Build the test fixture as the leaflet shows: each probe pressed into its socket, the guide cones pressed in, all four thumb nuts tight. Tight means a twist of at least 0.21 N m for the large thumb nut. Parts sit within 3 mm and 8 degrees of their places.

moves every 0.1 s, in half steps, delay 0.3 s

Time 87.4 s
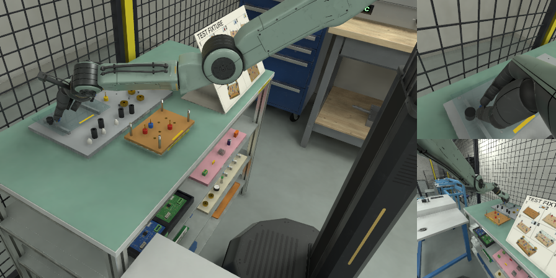C538 R395651462451587493486500599000t520544649i522568650m507552589r486549579e515585438

hold
R500498500
R502482502t500502499
R506464501t500501499
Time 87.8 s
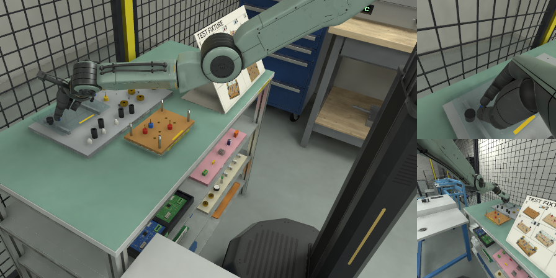C538 R395651462451587493486500599000t519545649i522568651m507552589r486549579e515584439

R517452503t501499500
R529448503
R529456503
R521466502
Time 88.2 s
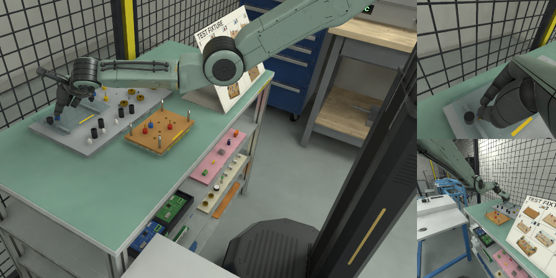C538 R396647463451587493486500599000t519547648i522568650m507552589r486549579e517587439

R511482502t500499500
hold
R500500500
hold
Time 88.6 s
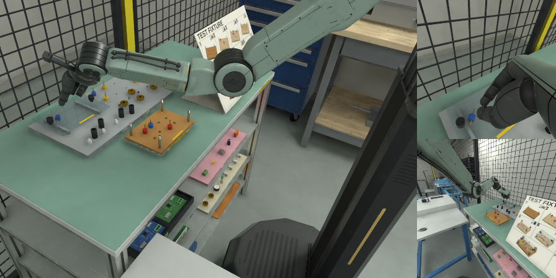C538 R401638463451587493486500599000t519546648i522568650m507552589r486549579e524594439

hold
R500498500
Re498510500
Re498522500
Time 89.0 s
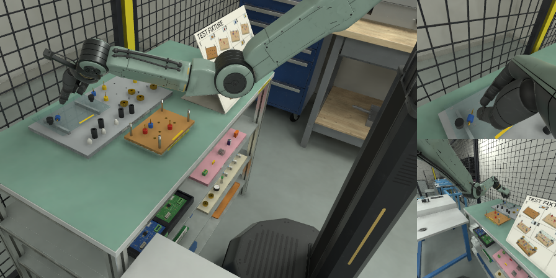C538 R402637463451587493486500599000t519545648i522568650m507552589r486549579e524595439

Re496528501
Re496528499
R500500500e496526499
Re496522501
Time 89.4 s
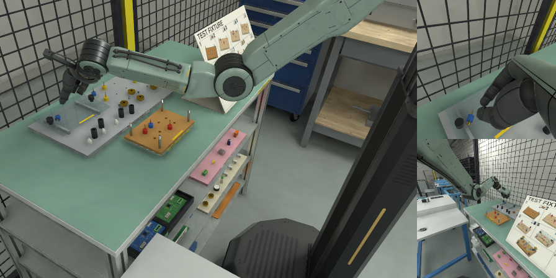C538 R402637463451587493486500599000t519545648i522568650m507552589r486549579e524597439

R500500500
hold
hold
hold
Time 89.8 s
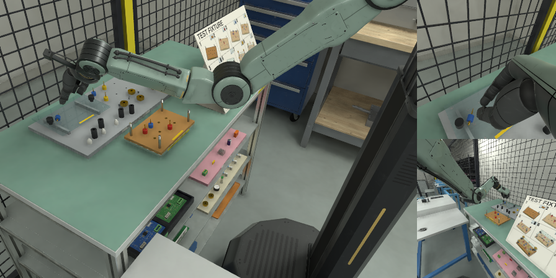C538 R402637463451587493486500599000t519545648i522568650m507552589r486549579e523603439

hold
R498500500504494497500t500496500i499504500
R496500501505488495500t500493500i499507499
R496500501509482492500t500490500i499510499
R494500499513476492500i499507500
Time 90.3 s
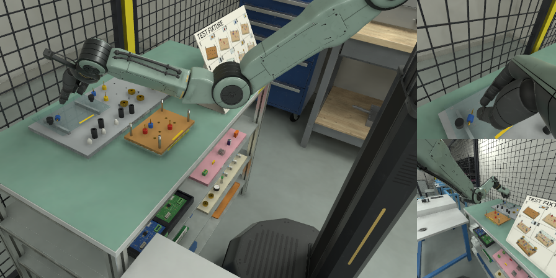C538 R402637463451587493486500599000t519545648i522568650m507552589r486549579e523603439

R492500499512472490500
R492500499512470490500
R494500499514470489500i500501500
R494500499514470489500
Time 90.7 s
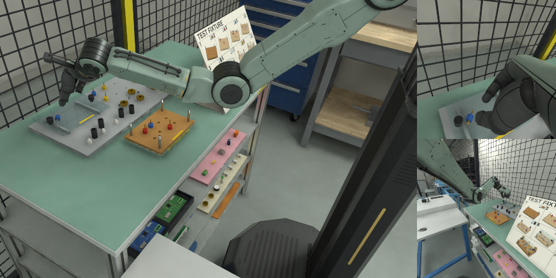C538 R401637463457590493473494596010t519535648i521577650m508552589r486549579e523603440

R491500497512472490500
R491500497512472490500
R494500499514470489500
R494500499514470489500
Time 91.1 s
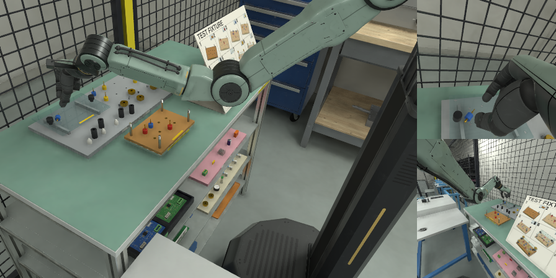C538 R400637463466594494450488586012t519534648i521578650m508552589r486549579e523602441

R494500499512470490500
R491500497512470490500
R491500497512470490500
R493500497514470489500
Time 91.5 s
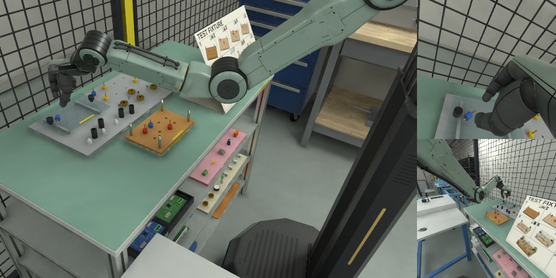C538 R398637463476597498431484571012t519534648i521578650m508552589r486549579e521601443

R493502497514472489500
R493502497512472490500
R493500497512470490500
R493500497512470490500
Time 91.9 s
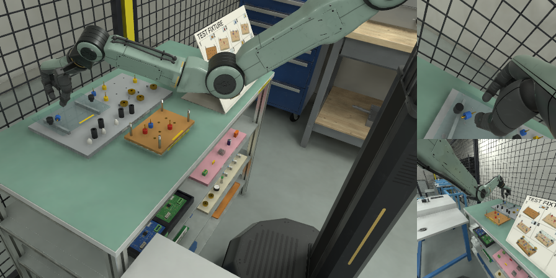C538 R397638462484599504415485551012t519534648i521578650m508552589r486549579e519599444

R493502497514470489500
R491500497514470489500
R493502497512472490500
R493502497512472490500
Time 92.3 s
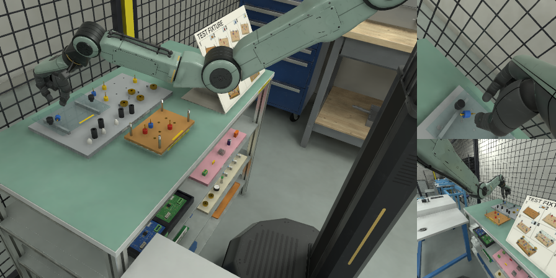C538 R396638462491599511405488529012t519534648i521578650m508552589r486549579e516595446

R495504497512474490500
R495508497511478492500
R497514496505484495500
R500516498502490498500
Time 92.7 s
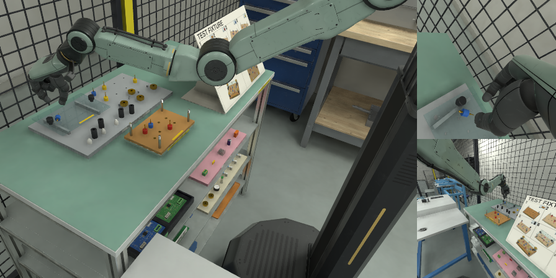C538 R394639462496598521400495506012t519534648i521578650m508552589r486549579e513590447

R498510502502496500500
hold
R500500500
hold
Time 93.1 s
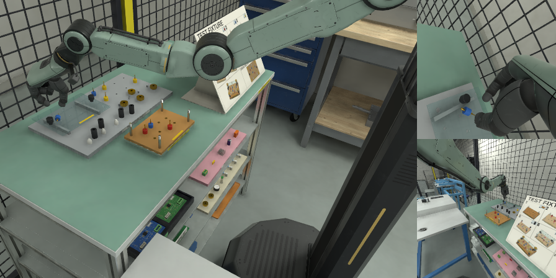C538 R394641461497597526400499492012t519534648i521578650m508552589r486549579e511587447

R500504500
R500520502500500498500
R501538506
R499546506
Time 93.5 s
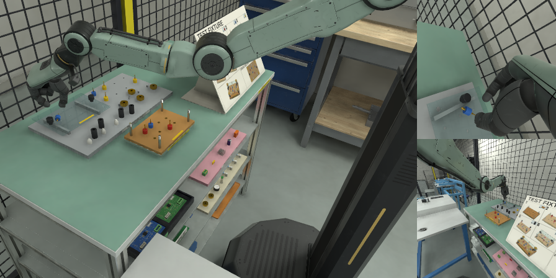C538 R394642462497597526400499492012t519534648i521578650m508552589r486549579e511587447

R501544504
R500530502
R500520500
hold
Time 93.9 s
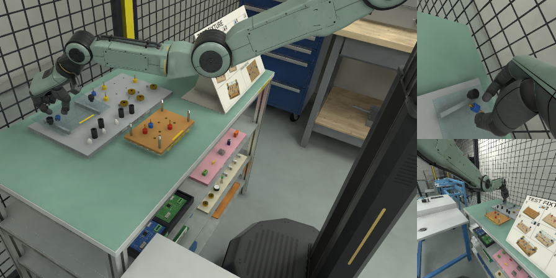C538 R394650462499597526400501492012t519534648i521578650m508552589r486549579e510586448

hold
Rt501501500i500500501
Rt500504500i500496500
Ri500496500
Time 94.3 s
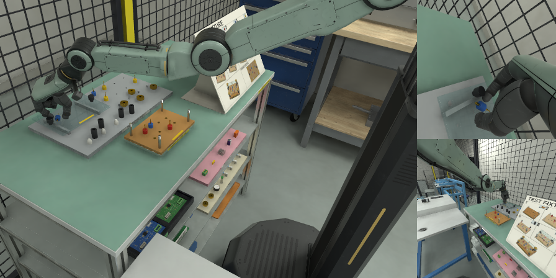C538 R394654463498597526400500492012t519534648i521578650m508552589r486549579e509585448

Rt500504500i500494500
Rt500504500i501495500
Ri501494500
Rt500503500i501493499
Rt500499500i500497499
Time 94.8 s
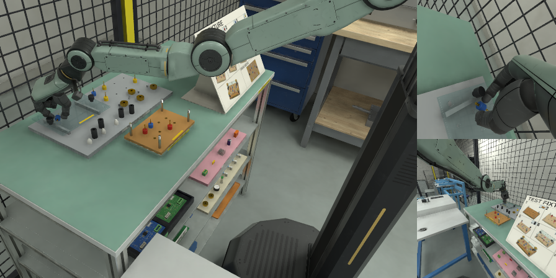C538 R393654462498597526400500492007t519538648i521575650m508552589r486549579e509585448

Rt501504499i501495498m500500499r500500499
Rt501508497i501492497m500500496r500500497
Rt501511497i502490497r500500496
Rm501500496
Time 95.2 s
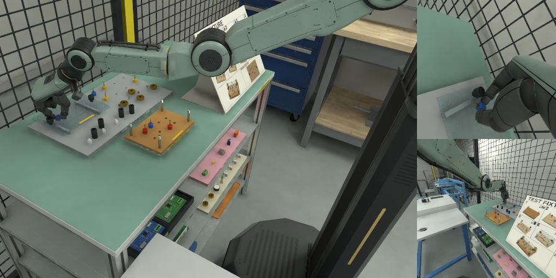C538 R393653462498597526400500492003t519539649i521571651m508552589r486549579e509585448

Rm501500496r500500497
Rm500500496r500500497
Rm500500496r500500497
Rm500500496r500501497
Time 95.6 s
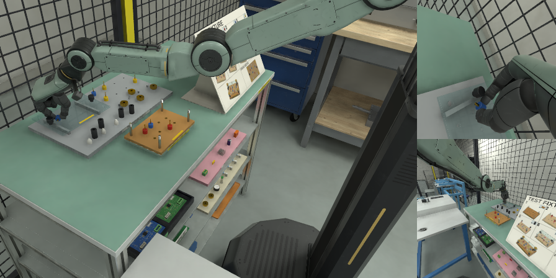C538 R394654463498597526400500492001t520541648i522570650m508552585r486549576e509585448

R502492500
R502478500m500500497r500501497
R500464498t500506498i500494498m500501497r500501497
R503460493t500503499i500496499m500501499r500501498
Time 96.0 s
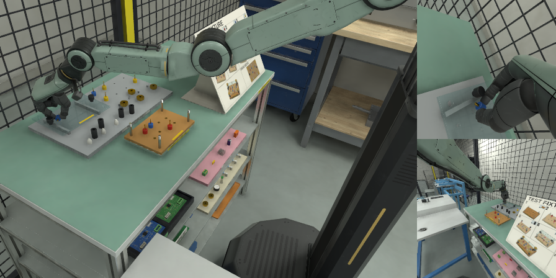C538 R394654463498597526400500492001t520541648i522570650m508552581r486549572e509585448

R516470467500502500500m500500501r500501501
R531484437500504498500t500504499m500500503r500500502
R540498420500506498500t500505499i501494498m500500502
R541504413500506500500t500506499i501493498m500501500r500500499
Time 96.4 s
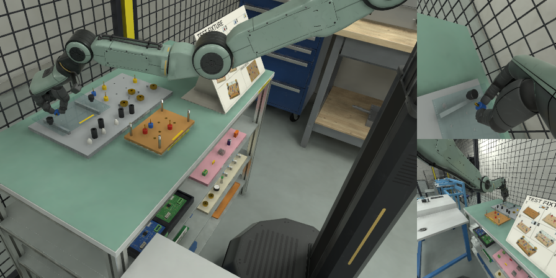C538 R394647462498597526400500492003t520540648i521570650m508553577r486550569e511587447

R543508413500506500500t501508498m500500498
R543508413500506498500t501509498i501492498m500500498r500501498
R543510413500506498500t501509497i502491497m500500498
R543512411502506498500r500501499
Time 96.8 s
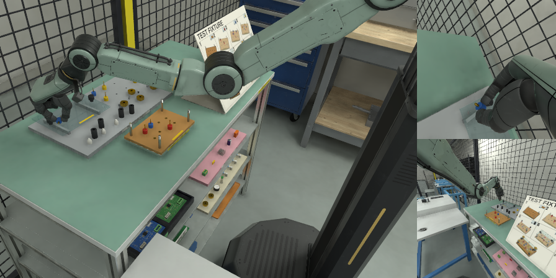C538 R402645446499597525400500496003t520540648i521570650m508553579r486551570e518598439

R543516413502506498500t501510497i502489497
R542520417500506500500i501490497r500500499
R535532433
R524540451500504498500
